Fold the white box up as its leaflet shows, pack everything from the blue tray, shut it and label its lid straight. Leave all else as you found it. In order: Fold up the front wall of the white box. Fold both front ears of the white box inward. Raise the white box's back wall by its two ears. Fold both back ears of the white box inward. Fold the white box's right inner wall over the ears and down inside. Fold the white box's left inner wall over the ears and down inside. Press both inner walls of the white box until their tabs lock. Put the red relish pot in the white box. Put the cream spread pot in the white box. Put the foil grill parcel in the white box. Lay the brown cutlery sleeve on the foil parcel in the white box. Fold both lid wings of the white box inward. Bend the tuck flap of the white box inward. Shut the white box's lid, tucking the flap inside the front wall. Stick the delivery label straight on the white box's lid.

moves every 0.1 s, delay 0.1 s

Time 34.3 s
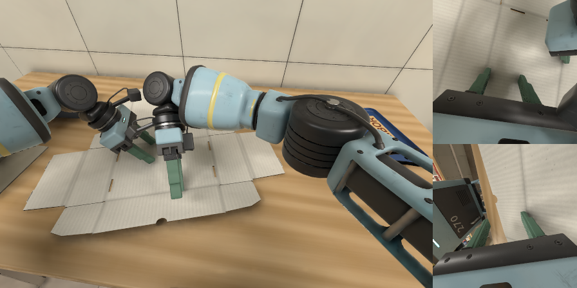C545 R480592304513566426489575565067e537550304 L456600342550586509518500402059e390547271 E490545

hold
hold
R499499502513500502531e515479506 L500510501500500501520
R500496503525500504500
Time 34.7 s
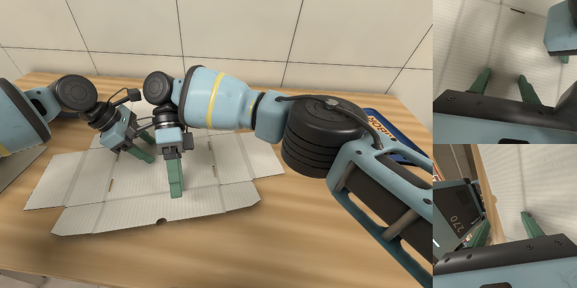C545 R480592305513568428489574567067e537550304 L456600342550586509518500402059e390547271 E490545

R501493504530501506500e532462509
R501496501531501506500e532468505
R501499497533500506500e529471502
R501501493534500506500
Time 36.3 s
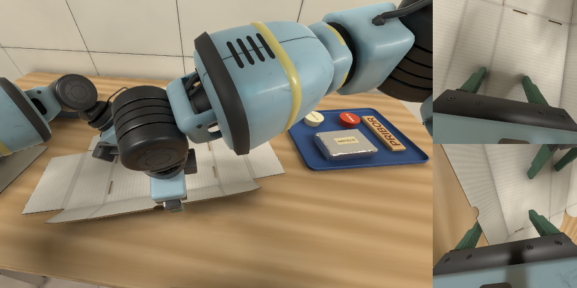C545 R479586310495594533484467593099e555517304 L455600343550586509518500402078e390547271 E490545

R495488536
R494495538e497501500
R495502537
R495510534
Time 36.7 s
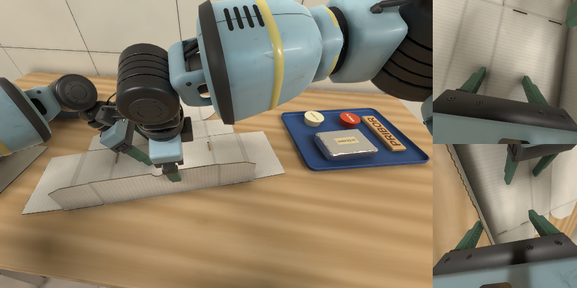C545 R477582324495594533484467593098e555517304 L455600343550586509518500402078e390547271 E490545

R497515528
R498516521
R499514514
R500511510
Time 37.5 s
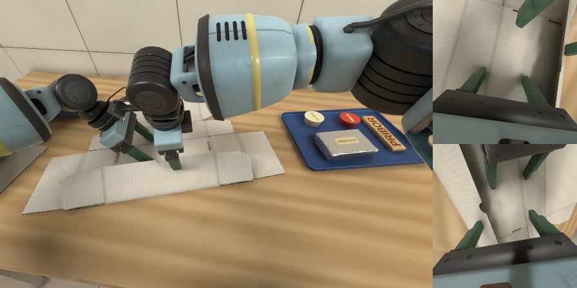C545 R475586332494594532485467593098e553522305 L456600342550586509519500402078e391547271 E490545

R506472478501504500500e506478494 L487463485496480508500
R509471475499511502500e507476493 L483458481493471508500
R514476478496520503500e505486496 L480468477490464508500e487459483
R518486486494531505500e509490497 L479478475488459507500e490462483
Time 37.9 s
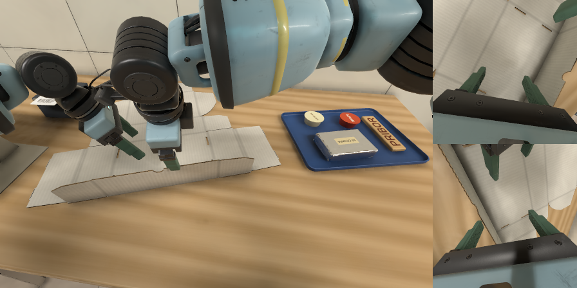C545 R478574323496594533496467594098e556514303 L450587335535592516550496414079e385536266 E490545

R521493493493539506500e510492497 L479483474486455506500e491469484
R524496496492544507500e513495499 L478484472485452506500e496475487
R525497497491548507500e516498500 L477483471485450506500e498475488
R527498498491551508500e520499500 L476484470485448506500e498477488
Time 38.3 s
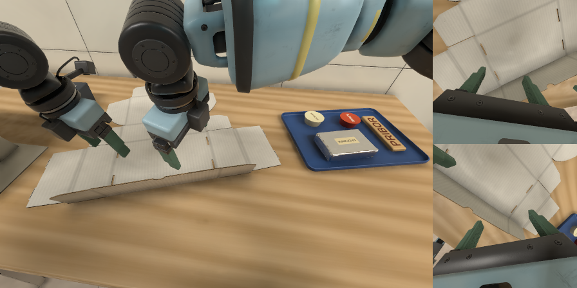C545 R488571320504597522553479582098e561511302 L440578324515598515594491467079e381522259 E490545

R527499498491552508500e524500499 L477486470486447506500e498481489
R527499498491553508500e527499498 L479491473489447504500
R526500498492553507500 L482496475492446502500
R525501497495553506500 L484500477495445500500
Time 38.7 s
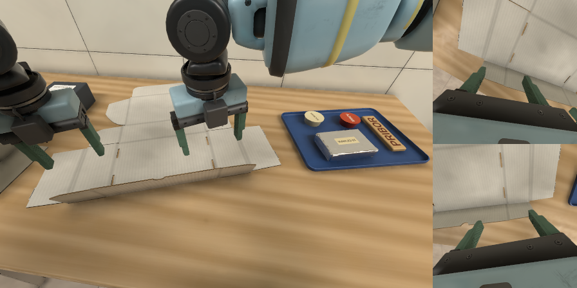C545 R499570319503600505597496522098e571510301 L430573311501600503590498544079e380514253 E490545

R523504495497553504500e527495493 L486504479498445499500
R522505494499554502500e522491491 L487507480499446499500e483516485
R521507494500554501500e519492492 L488509482499451500500e483523488
R520509495500552501500e519498494 L490517487499462500500
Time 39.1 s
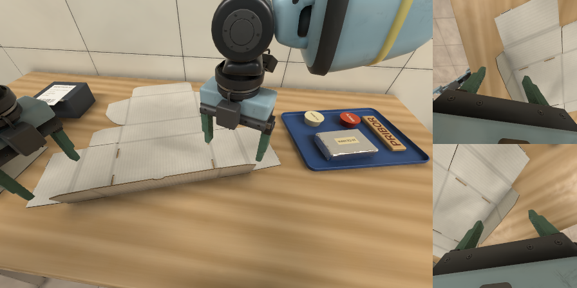C545 R509572317500600501584500446098e582508299 L425575302500600500531500595079e374515246 E490545

R519511495500547501500 L494524491500474500500
R515518496500536500500 L497532495500486500500
R509525497500525500500 L499534498
R504532499499513500500 L500523500500499500500
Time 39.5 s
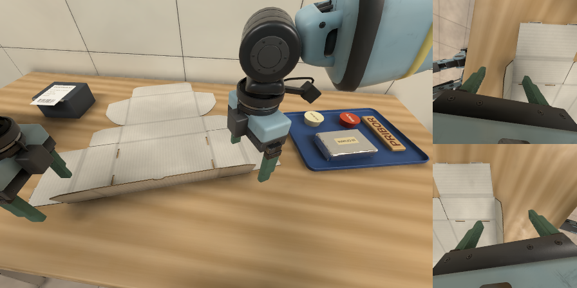C545 R516579315500600501537501407098e589508297 L422586299500600500498500600079e369522243 E490545

R502534500
R501522500
R500508499
hold
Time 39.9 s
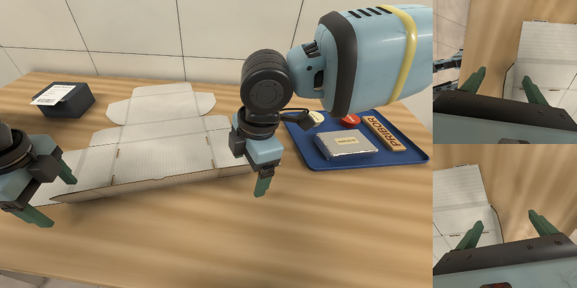C545 R517590314500600500530500404098e589514299 L422590299500600500498500600079e369525244 E490545

hold
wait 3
R500499499
hold
hold
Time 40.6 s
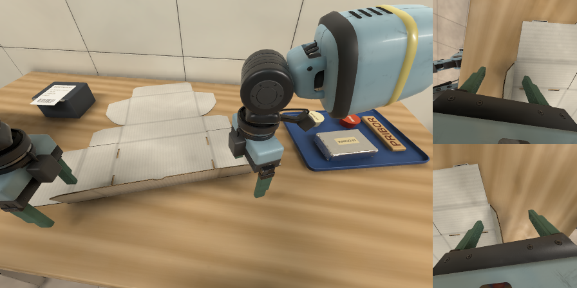C545 R517589314500600500530500405098e589514299 L422590299500600500498500600079e369525244 E490545

hold
R501500513500498500460e499499500 L500500506500498500460
R502500523500496500460 L500500511500496500460
R501500519500497500460 L500501510500497500460
R500501509500499500460 L499500506500499500460
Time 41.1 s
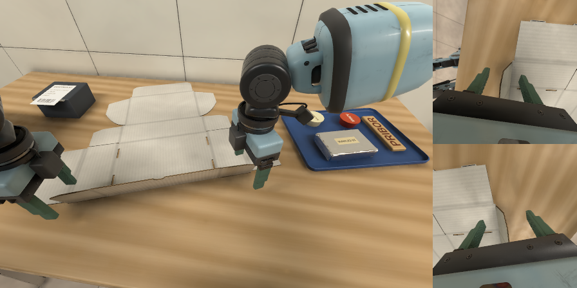C545 R518589319500600500533500405081e589514299 L422590301500600500495500600056e370525246 E490545

R499500505501499500460 L499500504500501500460
R499500505501498500460 L499500505500502500472
R498500508500495500462 L499500508500505500500
R497500510500491500500 L499502509499510500500
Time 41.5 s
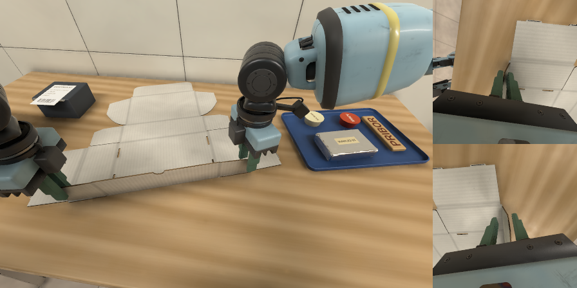C545 R517589322500600500535500406023e588515300 L422590304500600501495499600002e371525247 E490545

R493500513500482500500 L500501515500518500500e507499510
R490500518500472499500 L502501520500527500500e511498515
R484500522500461499500 L506501526500539500500e514502520
R479501522500453500500 L511501529500548500500e517503523
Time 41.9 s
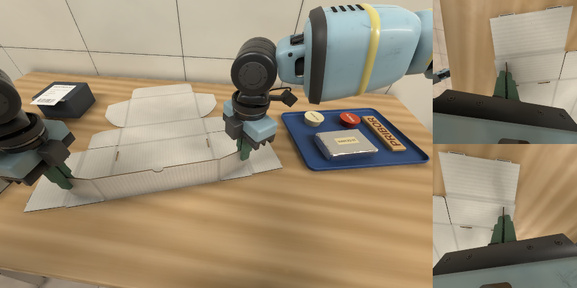C545 R515589328500600500558500418002e585517302 L422590310500600500521500598002e374524251 E490545

R473501518500447500500 L517501527500553501500e521503526
R470500512501445500500 L523501523501555501500e521503524
R469500504501445500500 L527501517501555500500e520505522
R468500498501444499500 L529501511501556500500e519503519
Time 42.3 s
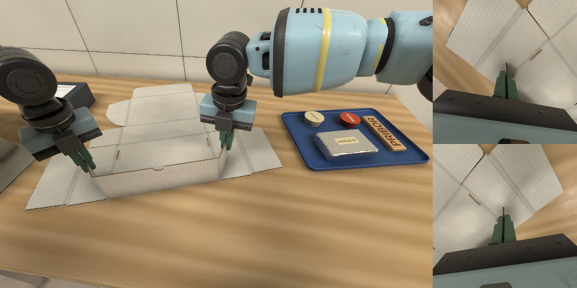C545 R504589336500600499598500481002e574522305 L429590321500600499583500556002e382526261 E490545

R470500492501444499500 L531501504501556500500e516503515
R472501486500444500500 L531502498501556500500e515502513
R477500481500445499500 L529502491500555500500
R481500478500446499500e489503500 L526502486500554500500
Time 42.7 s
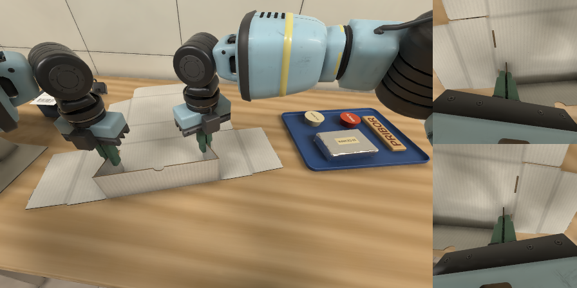C545 R491589333500600500581500559002e563525306 L442589323500600500597500477002e389526268 E490545

R487500477500451499500e493501500 L521502483500549500500
R493500479499459499500e497501500 L515502483500541500500
R498501485499471499500 L509502487500529500500
R500500491500483499500 L504502491500518500500
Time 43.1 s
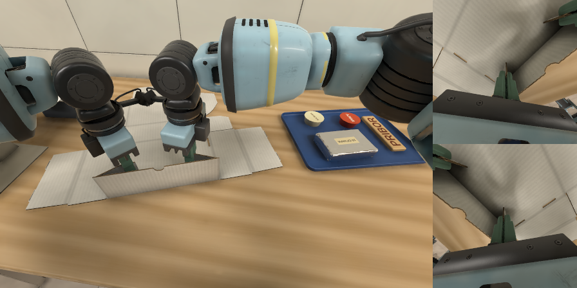C545 R485589323500600500522500597002e559527307 L451590317500600500559500419002e391527270 E490545

R501500496500492499500 L501502496500508500500
L500502498
R503500499499498499500 L500502498500502500500
R504500498 L502502497500503500500
